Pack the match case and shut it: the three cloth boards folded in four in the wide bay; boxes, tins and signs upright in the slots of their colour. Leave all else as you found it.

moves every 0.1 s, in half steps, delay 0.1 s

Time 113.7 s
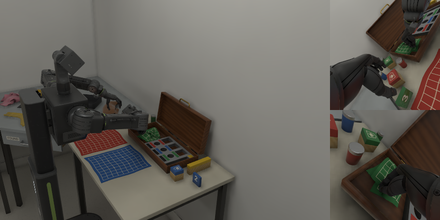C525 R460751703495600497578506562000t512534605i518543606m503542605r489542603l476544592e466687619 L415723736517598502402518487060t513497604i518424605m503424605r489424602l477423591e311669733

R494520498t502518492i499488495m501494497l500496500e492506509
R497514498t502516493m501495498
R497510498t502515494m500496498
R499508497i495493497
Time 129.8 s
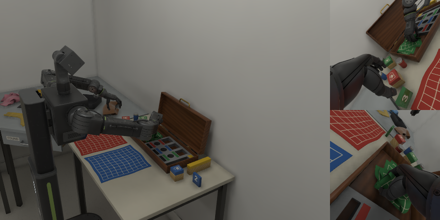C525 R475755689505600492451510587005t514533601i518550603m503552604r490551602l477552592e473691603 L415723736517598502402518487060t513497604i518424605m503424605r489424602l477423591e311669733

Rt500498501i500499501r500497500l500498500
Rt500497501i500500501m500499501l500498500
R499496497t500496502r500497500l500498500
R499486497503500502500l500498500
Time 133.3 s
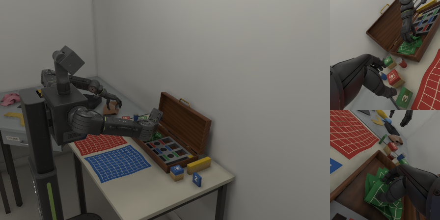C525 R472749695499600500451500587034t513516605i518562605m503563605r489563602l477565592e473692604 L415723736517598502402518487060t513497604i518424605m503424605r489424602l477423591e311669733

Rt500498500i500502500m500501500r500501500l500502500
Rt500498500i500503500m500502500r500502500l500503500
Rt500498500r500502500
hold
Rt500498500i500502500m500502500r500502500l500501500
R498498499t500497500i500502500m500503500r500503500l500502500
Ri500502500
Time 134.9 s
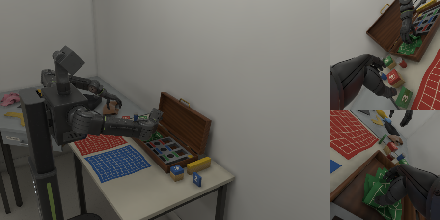C525 R472749695499600500451500587050t512508605i518571605m503570605r489571602l477573592e473692604 L415723736517598502402518487060t513497604i518424605m503424605r489424602l477423591e311669733

R490472496500508500500e509478494
R489472498502508501500
R490470496502510501500
R490474496500510500500
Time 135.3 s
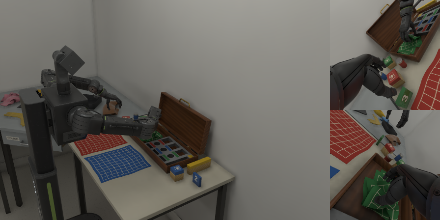C525 R471744695500600500456500590050t512508605i518571605m503570605r489571602l477573592e474688603 L415723736518598502402518487060t513497604i518424605m503424605r489424602l477423591e311669733

R490474496500508500500
R492480497500506500500
hold
hold
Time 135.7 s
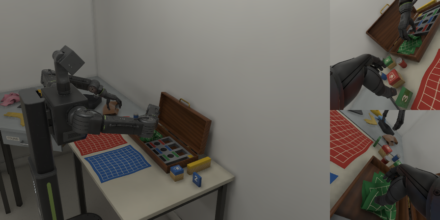C525 R469740695500600501460499592050t512508605i518571605m503570605r489571602l477573592e476686601 L415723736517598502402518487060t513497604i518424605m503424605r489424602l477423591e311669733

hold
hold
R498500496503500499500t501502500i500499500m500499500r500498500l500497500
R495502497506500499500t501507500i500497500m500498500r500495500l500495500
R492504497507500497500t500505500i500495500m500496500l500497500
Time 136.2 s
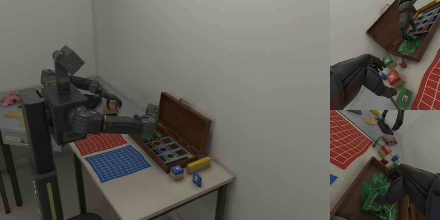C525 R469740695500600501461499592049t512509605i518570605m503570605r489570602l477571592e476686601 L415723736517598502402518487060t513497604i518424605m503424605r489424602l477423591e311669733

R492506497507500497500i500498500m500498500r500495500l500496500
R492506497509500496500t500509499i500495500m500496500
R492506497509500496500t500504500i500496500m500496500r500496500
R490506496509500496500t500504500i500495500m500495500r500496500l500497500
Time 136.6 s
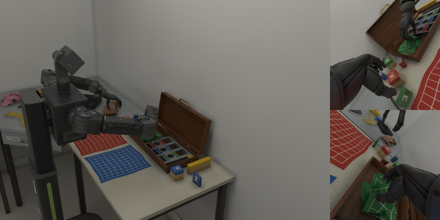C525 R468741695502600506461495592035t513518604i518564606m503565605r489564602l477566592e476687599 L415723736517598502402518487060t513497604i518424605m503424605r489424602l477423591e311669733

R490506496509500496500i500498500m500499500r500495500l500494500
R493506496t500508498i500496499m500498499
R493506496507502497500t500504500i500495500m500495500r500496500l500499500
R492506497508502498500t500504500i500495500r500496500l500497500
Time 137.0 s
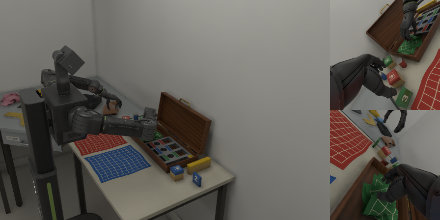C525 R467743695504599510461492592026t513522604i518560605m503561605r489559602l477561592e476688597 L415723736517598502402518487060t513497604i518424605m503424605r489424602l477423591e311669733

R490506496509500496500t500501501i500496500m500496500r500495500l500495500
R490506496509500496500t500503500i500495500m500495500l500496499
R492506497508500495500t500503500i500495500m500495500r500495500l500495499
R492504497509500496500t500504500i500495500m500495500l500496500
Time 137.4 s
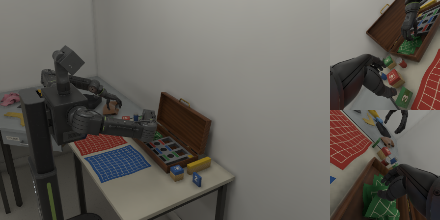C525 R466744695505599515461489591019t513524604i518555605m503556605r489554602l477557592e476689596 L415723736517598502402518487060t513497604i518424605m503424605r489424602l477423591e311669733

R492504497508500498500t500504500i500495500m500495500r500495500l500495500
R492506497508500498500t500504500i500496500m500495500l500496500
R490506496507500497500t500504500i500495500m500495500r500495500l500495500
R490506496508502495500t500504500i500495500m500495500r500495500l500495500
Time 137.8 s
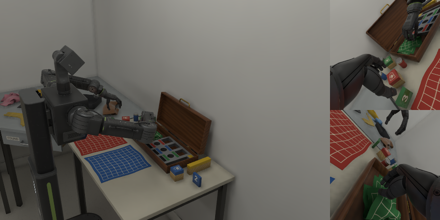C525 R464745696507598520461485591008t513529604i518549605m503549605r489548602l476551592e476691594 L415723736517598502402518487060t513497604i518424605m503424605r489424602l477423591e311669733

R490506496509502496500t500504500i500495500m500495500r500495500l500495500
R493512496t500504500i500495500m500495500r500495500l500495500
R495518497t500505500i500496500m500495500r500497500
R498522496t500505500e497506505
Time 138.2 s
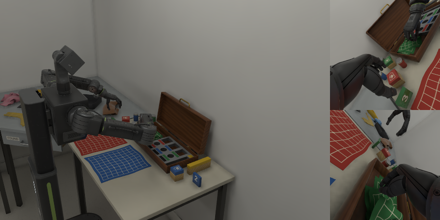C525 R463746696509597523461482590000t513533605i518544606m503544606r489543602l476545592e476692593 L415723736517598502402518487060t513497604i518424605m503424605r489424602l477423591e311669733

R498524496t500505498i499495498m500498499l501499500
R497524498t501509497i499494498m500497499
R497524498
R497524498t501505499i500496499m500499500
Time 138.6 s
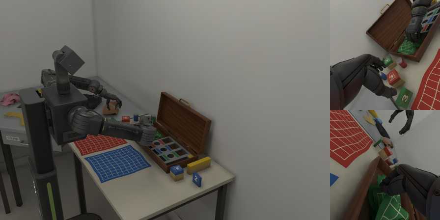C525 R463750695509597523461482590000t512536604i517543606m503541605r489542602l477544592e476693593 L415723736517598502402518487060t513497604i518424605m503424605r489424602l477423591e311669733

R498524496t500503499i500497499
R498520496
R498514496t501503499
R499510497t502512496i499492497m501497499r500496500l500496500
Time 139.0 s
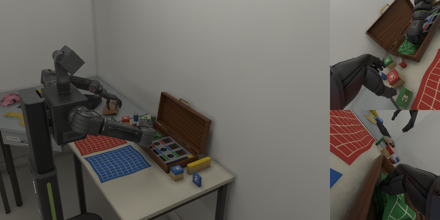C525 R463754695509597523461482590000t512535605i518542606m503541605r489542602l477544592e475695593 L415723736517598502402518487060t513497604i518424605m503424605r489424602l477423591e311669733

R499508497t502518492i499489495m501495497
R499508497t502519492i499488495
R499508497
hold
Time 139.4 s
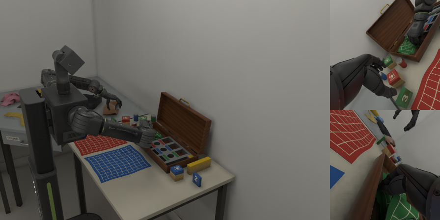C525 R463756695509597523461482590000t512538604i520539604m504540605r489538602l477540592e474696594 L415723736517598502402518487060t513497604i518424605m503424605r489424602l477423591e311669733

hold
Ri496493497
hold
hold
R499502497
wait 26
R496502502
R493502507
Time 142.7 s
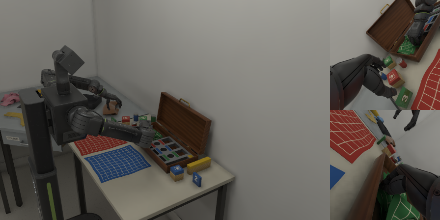C525 R463756695509597523461482590000t511540603i518538604m503541605r489538602l477540592e474697594 L415723736518598502402518487060t513497604i518424605m503424605r489424602l477423591e311669733

R491502511
R490502512
R489502514
R489502514
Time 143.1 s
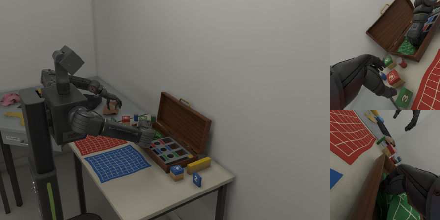C525 R462756697509597523461482590000t511540603i518537604m503541605r489538602l477540592e473697596 L415723736517598502402518487060t513497604i518424605m503424605r489424602l477423591e311669733

R487502513
R487502513
R487500513
R487500513
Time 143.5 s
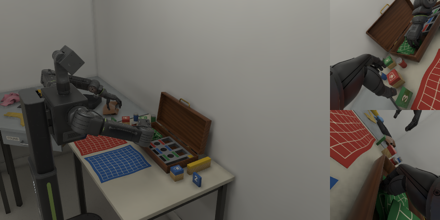C525 R460757699509597523461482590000t511540603i518538604m503541605r489538602l477540592e473697598 L415723736517598502402518487060t513497604i518424605m503424605r489424602l477423591e311669733

R490500512
R490500512
R490500512
R490500512
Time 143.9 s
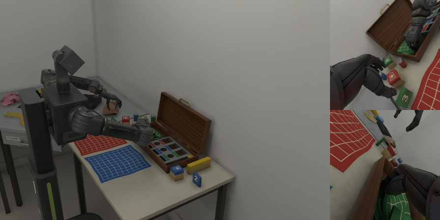C525 R458757702509597523461482590000t511540603i518538604m503541605r489538602l477540592e472698600 L415723736517598502402518487060t513497604i518424605m503424605r489424602l477423591e311669733

R492500512
R492498512
R494498513
R494498513
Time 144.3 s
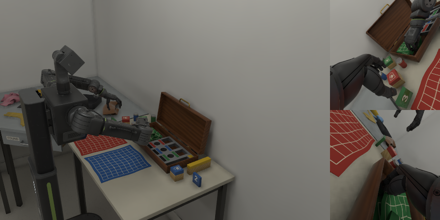C525 R457757704509597523461482590000t511540603i518538604m503541605r489538602l477540592e471698602 L415723736517598502402518487060t513497604i518424605m503424605r489424602l477423591e311669733

R494498513
R492498512
R492498512
R492500512
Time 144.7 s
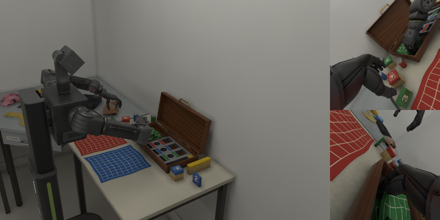C525 R456756707509597523461482590000t511540603i518538604m503541605r489538602l477540592e470698605 L415723736517598502402518487060t513497604i518424605m503424605r489424602l477423591e311669733

R494500513
R495498511
R496498507
hold
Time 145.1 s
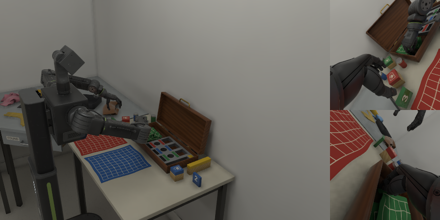C525 R455756709509597523461482590000t511540603i518538604m503541605r489538602l477540592e468698607 L415723736517598502402518487060t513497604i518424605m503424605r489424602l477423591e311669733

hold
hold
R499494497
R499488497
R501482498
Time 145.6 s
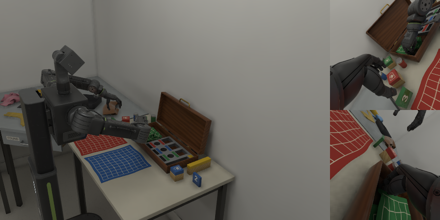C525 R455756710509597523461482590000t511540603i518538604m503541605r489538602l477540592e468698608 L415723736517598502402518487060t513497604i518424605m503424605r489424602l477423591e311669733

R502480497
R502480497
R503480495e507484500
R506474490499504502500
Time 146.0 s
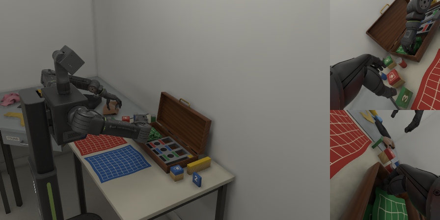C525 R455754710509597523461482590000t511540603i518538604m503541605r489538602l477540592e469697607 L415723736517598502402518487060t513497604i518424605m503424605r489424602l477423591e311669733

R511470483498506503500
R514466478497510505500t502502499i499501500m500499499r500504500l500504500
R516464475498510506500t502499501i499502501m500499500
R516462475498510506500t501497501i500503501m499500500
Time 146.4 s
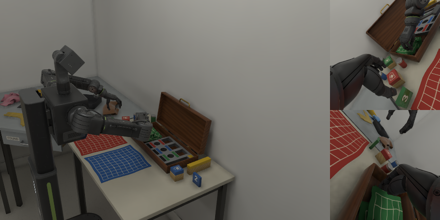C525 R457749707508597522465482592000t511540603i518539604m503542605r489540602l477541592e472693604 L415723736518598502402518487060t513497604i518424605m503424605r489424602l477423591e311669733

R516462475498510506500m500499500
R517462477498512506500t501498500i501502501m500499500
R518464476498512506500t501498500
R515464476498510506500i501502501
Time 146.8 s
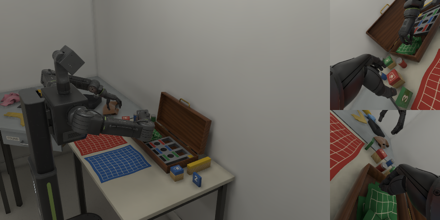C525 R460743704506598521471482594000t510538603i518540605m503543606r489542602l477544592e474691601 L415723736518598502402518487060t513497604i518424605m503424605r489424602l477423591e311669733

R515466476498510503500
R511474483498508503500t501499500
R506484490499504502500
hold
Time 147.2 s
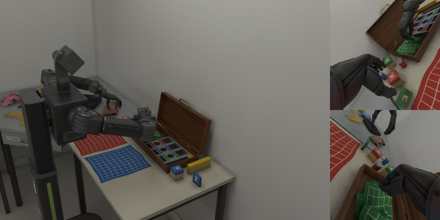C525 R462738701505598519477482596000t510538603i519541605m503542606r489542602l477544592e476689597 L415723736517598502402518487060t513497604i518424605m503424605r489424602l477423591e311669733

Rt500500499
Ri501501500
Rm500499499
hold
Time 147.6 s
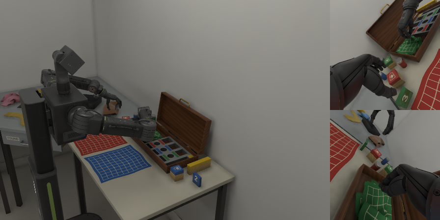C525 R463737701504598519477482596000t510538602i519540605m503542606r489542602l477544592e476688597 L415723736517598502402518487060t513497604i518424605m503424605r489424602l477423591e311669733

Rt502502500i501506502m500501500
Rt519509496i504526505m499512504r499505502l499501500
Rt534519487i506550500m497542506r497527505l496509502
Rt537529476i505567483m499569494r496555497l489532499
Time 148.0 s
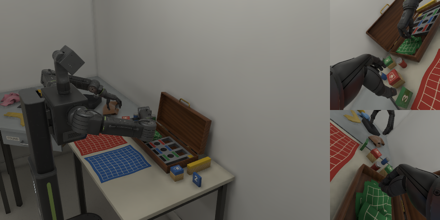C525 R463737700504598519477482596000t514540602i521546607m502545607r489543603l477544592e476688597 L415723736517598502402518487060t513497604i518424605m503424605r489424602l477423591e311669733

Rt522535467i505558473m501570478r496568481l489548488
Rt504532469i500535476m503544477r499549479l494548479
Rt497521480i498514487m503519484r501526483l499530481
Rt501507492i496501500m502507493l500511490
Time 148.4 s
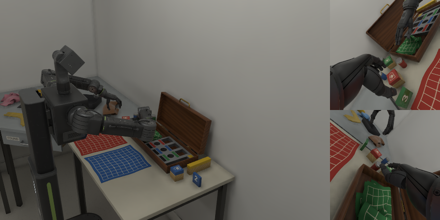C525 R463737701504598519477482596029t551576570i527616586m502619596r484611592l465589584e476688597 L415723736517598502402518487060t513497604i518424605m503424605r489424602l477423591e311669733

Rt500497503i492481516m500485509r501495503l500502497
Rt496483510i491454525m500442513r502458515l502483511
Rt486471511i492433519m501417487r505424497l509449509
Rt476463503i496443508m502433462r505428469l514434485
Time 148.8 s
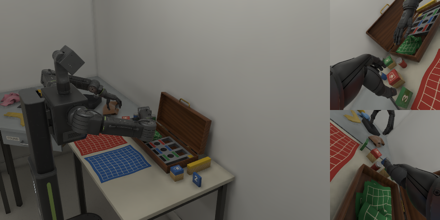C525 R463737701504598519477482596011t548580567i518601598m503604604r486606594l466598576e476688597 L415723736517598502402518487060t513497604i518424605m503424605r489424602l477423591e311669733

Rt476469496m502468461r503456459l512451466
Rt484481495m501493481l508480470
Rt491489499i500496499m500498494r501498491
Rt497497499m500500496r500500495l501500495
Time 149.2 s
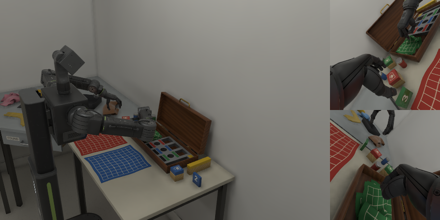C525 R463737700504598519477482596000t521541569i514545606m505537566r491533560l481532554e476688597 L415723736517598502402518487060t513497604i518424605m503424605r489424602l477423591e311669733

R497506493501500503500t497497499i500495499r500501496
R494516491498498506500
R491524487498498511500
R491530487496498514500
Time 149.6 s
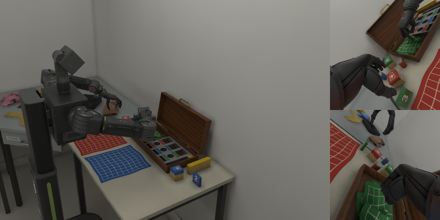C525 R462738700503598519477482596000t518538568i514541605m505537563r491534556l481533551e476689596 L415723736517598502402518487060t513497604i518424605m503424605r489424602l477423591e311669733

R490532486498498515500
R488532485498498515500
R491532485498498515500
R491532485496498514500
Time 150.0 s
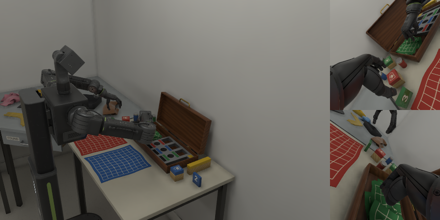C525 R461744698495598517478482596000t517537568i515539604m505537563r491534556l481533551e475692595 L415723736517598502402518487060t513497604i518424605m503424605r489424602l477423591e311669733

R491530487497498512500
R494528491
R494526494e495510504
R498524496
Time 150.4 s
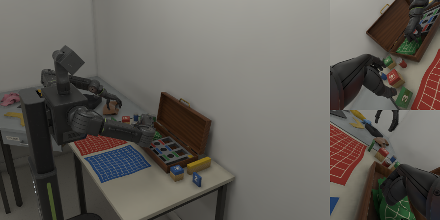C525 R459749696488598515478482596000t517537568i515539604m505537563r491534556l481533551e474696595 L415723736517598502402518487060t513497604i518424605m503424605r489424602l477423591e311669733

R498524496
R498522496
R498518496
hold
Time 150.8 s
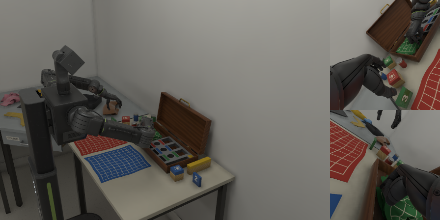C525 R459753696487598515478482596000t517537568i515539604m505537563r491534556l481533551e473698595 L415723736517598502402518487060t513497604i518424605m503424605r489424602l477423591e311669733

R499504497
hold
hold
hold
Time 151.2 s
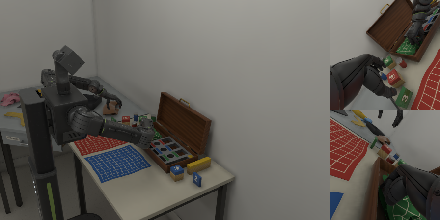C525 R459755696487598515478482596000t517537568i515539604m505537563r491534556l481533551e473698595 L415723736517598502402518487060t513497604i518424605m503424605r489424602l477423591e311669733

R499502497
R498504499
R498506499
R499508497
R499508497
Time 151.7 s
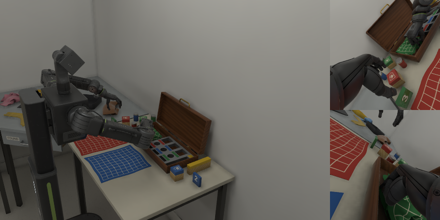C525 R459756696487598515478482596000t517537568i515539604m505537563r491534556l481533551e473699596 L415723736517598502402518487060t513497604i518424605m503424605r489424602l477423591e311669733

R499508497
hold
hold
R499500497
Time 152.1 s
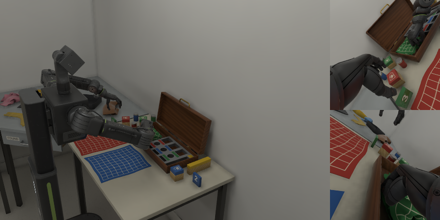C525 R459757696487598515478482596000t517537568i515539604m505537563r491534556l481533551e472700596 L415723736517598502402518487060t513497604i518424605m503424605r489424602l477423591e311669733

hold
Ri500502501
hold
R497500501
R495500504i499502501
R494500510
R492500512i499503501
R491500514
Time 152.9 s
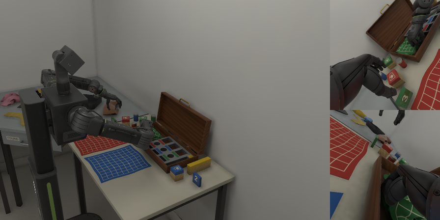C525 R458757698487598515478482596000t517537568i515538604m505537563r491534556l481533551e472700597 L415723736517598502402518487060t513497604i518424605m503424605r489424602l477423591e311669733

R491500514i499504501
R491500514i499505501
R491500514
R490498512
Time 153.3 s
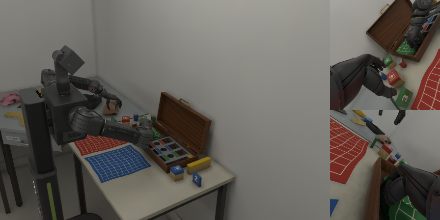C525 R457757700487598515478482596000t517537568i515539604m505537563r491534556l481533551e471700600 L415723736517598502402518487060t513497604i518424605m503424605r489424602l477423591e311669733

R491498511
R492498512
R492498512i500502501
R491498514
